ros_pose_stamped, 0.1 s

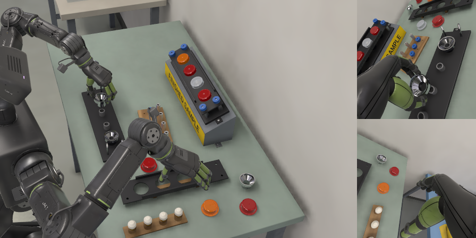R 371 -456 252, 0 0 -100, 87 -50 0, 96, tips 15 -12 123, 21 106 124, 4 106 125, -13 107 122, -28 104 102. L 372 118 101, 1 0 -100, -62 79 -1, 46, tips 15 -16 124, 24 -77 125, 6 -77 125, -10 -43 56, -22 -42 51. Base. Camera -95 -1113 1261, 40 60 -70, 86 -51 5
right_pose: {position: {x: 0.3712, y: -0.4555, z: 0.2523}, orientation: {x: 0.865, y: 0.502, z: 0.000, w: 0.001}}
right_gripper: {position: 0.0960}
right_thumb: {thumb_x: 0.0150, thumb_y: -0.0120, thumb_z: 0.1231}
right_index: {index_x: 0.0211, index_y: 0.1056, index_z: 0.1242}
right_middle: {middle_x: 0.0040, middle_y: 0.1063, middle_z: 0.1253}
right_ring: {ring_x: -0.0125, ring_y: 0.1067, ring_z: 0.1216}
right_little: {little_x: -0.0281, little_y: 0.1044, little_z: 0.1022}
left_pose: {position: {x: 0.3721, y: 0.1180, z: 0.1011}, orientation: {x: -0.327, y: 0.945, z: -0.003, w: 0.003}}
left_gripper: {position: 0.0457}
left_thumb: {thumb_x: 0.0149, thumb_y: -0.0165, thumb_z: 0.1244}
left_index: {index_x: 0.0242, index_y: -0.0772, index_z: 0.1253}
left_middle: {middle_x: 0.0065, middle_y: -0.0772, middle_z: 0.1250}
left_ring: {ring_x: -0.0103, ring_y: -0.0431, ring_z: 0.0559}
left_little: {little_x: -0.0220, little_y: -0.0419, little_z: 0.0508}
base: {forward: 0.0000, left: 0.0000, turn_left: 0.000}

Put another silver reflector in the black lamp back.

left_pose: {position: {x: 0.3716, y: 0.1184, z: 0.0956}, orientation: {x: -0.328, y: 0.945, z: -0.003, w: 0.003}}
left_gripper: {position: 0.0310}
left_thumb: {thumb_x: 0.0163, thumb_y: -0.0345, thumb_z: 0.1214}
left_index: {index_x: 0.0230, index_y: -0.0681, index_z: 0.1242}
left_middle: {middle_x: 0.0065, middle_y: -0.0681, middle_z: 0.1229}
left_ring: {ring_x: -0.0107, ring_y: -0.0426, ring_z: 0.0557}
left_little: {little_x: -0.0216, little_y: -0.0419, little_z: 0.0507}
base: {forward: 0.0000, left: 0.0001, turn_left: 0.000}
